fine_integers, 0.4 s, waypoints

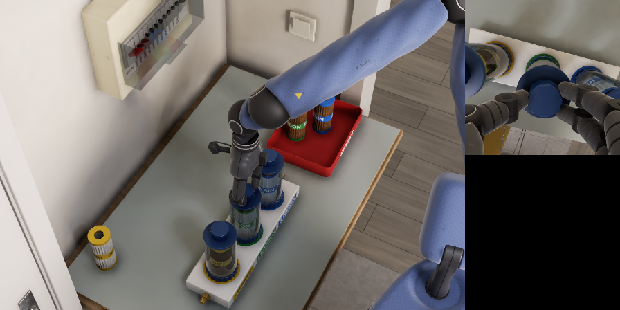R 569 76 1083, 1 0 -100, 63 -78 1, 32, tips 0 -27 176, 15 28 178, -15 28 178. Camera -287 648 2472, 54 -34 -77, -55 -84 -1
56885,7575,108271,29567,10485,139,3217,0,-2690,17612,1517,2792,17766,-1517,2763,17779

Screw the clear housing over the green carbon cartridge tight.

56925,7640,108239,31365,-2103,110,1705,0,-190,16612,1517,900,17178,-1517,668,17083
